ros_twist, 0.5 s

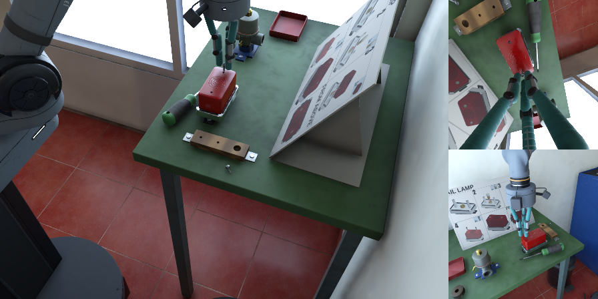R 396 450 106, 0 6 -100, -94 -33 -2, 12. Camera 660 -262 706, -22 60 -77, 93 36 1

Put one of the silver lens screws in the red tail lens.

twist: {linear: {x: -0.001, y: 0.000, z: -0.017}, angular: {x: 0.00, y: 0.00, z: 0.00}}
gripper: {position: 0.009}
